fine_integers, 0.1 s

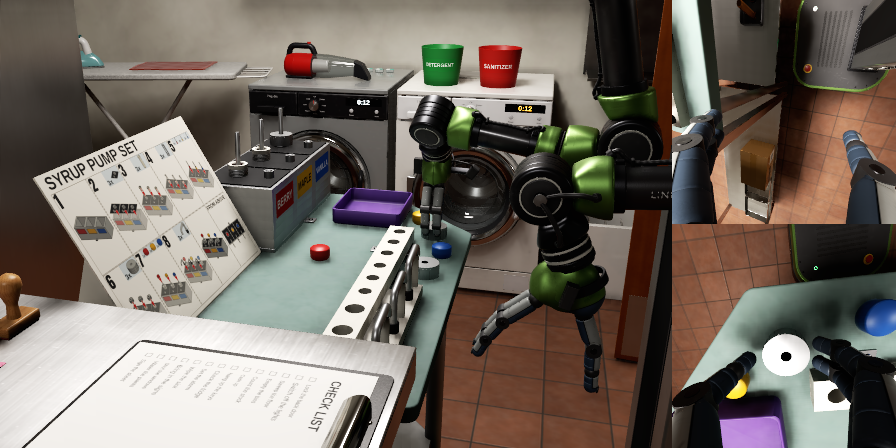R 321 -325 831, 0 0 -100, 5 100 0, 61, tips 0 -39 145, 12 39 147, -12 39 147. L 129 219 846, 25 0 -97, -97 3 -25, 126, tips 0 75 145, 12 -74 147, -12 -74 147. Base. Camera 181 1076 1340, 23 -91 -34, -97 -24 -1
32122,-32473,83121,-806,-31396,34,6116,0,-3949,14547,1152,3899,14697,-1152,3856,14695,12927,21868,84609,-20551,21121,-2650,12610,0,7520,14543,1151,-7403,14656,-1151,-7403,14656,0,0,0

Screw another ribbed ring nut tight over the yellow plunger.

32119,-32476,82008,-807,-31417,32,4158,0,-2649,14347,1152,2899,14597,-1151,2856,14595,12923,21867,84609,-20557,21128,-2635,12610,0,7519,14543,1151,-7410,14652,-1151,-7410,14652,1,10,1
